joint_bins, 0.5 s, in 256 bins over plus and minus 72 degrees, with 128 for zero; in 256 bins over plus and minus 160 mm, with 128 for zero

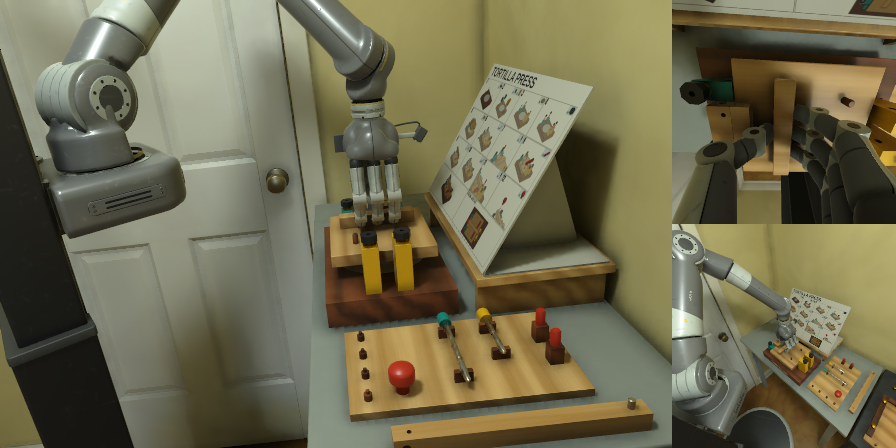R joints -22 44 -57 121 36 53 43, 462 -202 119, -3 -2 -100, -56 -83 4, 18, tips 0 -23 175, 30 18 178, 0 18 178, -30 18 178. Torso joints 861. Base. Camera -100 -926 461, 51 78 -36, 81 -58 -11

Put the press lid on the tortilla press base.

129 129 129 128 129 127 128 4 128 128 128 128 128 128 128 128 128 128 128 128 128 128 128 128
